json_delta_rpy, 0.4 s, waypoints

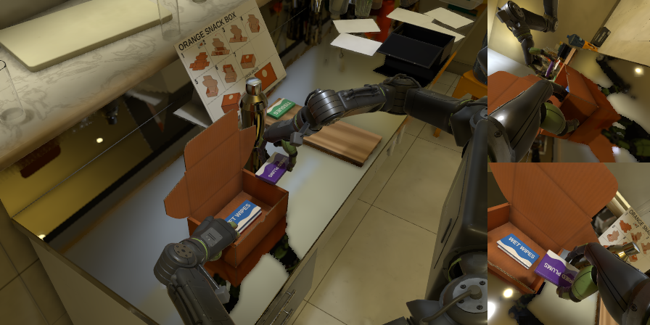R 491 -176 135, 0 0 -100, 99 -12 0, 53, tips 15 12 125, 24 80 126, 6 79 126, -10 42 56, -22 42 51. L 528 66 56, 22 -41 -89, 32 89 -33, 33, tips 15 -23 125, 24 -71 126, 6 -71 125, -10 -40 67, -21 -39 60. Base. Camera 198 632 911, 32 -67 -67, -91 -42 -1

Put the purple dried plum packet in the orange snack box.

{"right": {"position": {"x": 27.0, "y": 87.3, "z": -12.0}, "rotation": {"roll": 0.2, "pitch": -0.1, "yaw": -4.9}, "grip": 0.40, "thumb": {"thumb_x": 1.1, "thumb_y": 21.6, "thumb_z": -3.1}, "index": {"index_x": -0.4, "index_y": -10.3, "index_z": -1.4}, "middle": {"middle_x": 0.1, "middle_y": -11.4, "middle_z": -2.3}, "ring": {"ring_x": -0.1, "ring_y": 0.2, "ring_z": -0.1}, "little": {"little_x": 0.3, "little_y": 0.0, "little_z": -0.1}}, "left": {"position": {"x": -0.2, "y": 0.3, "z": 0.0}, "thumb": {"thumb_x": 0.2, "thumb_y": -0.8, "thumb_z": -0.6}, "index": {"index_x": 0.0, "index_y": 0.1, "index_z": -0.1}, "middle": {"middle_x": -0.1, "middle_y": 0.7, "middle_z": -0.5}, "ring": {"ring_x": -0.3, "ring_y": 0.1, "ring_z": 0.4}, "little": {"little_x": 0.3, "little_y": -0.1, "little_z": -0.8}}, "base": {"forward": 0.1, "left": -0.1, "turn_left": 0.0}}
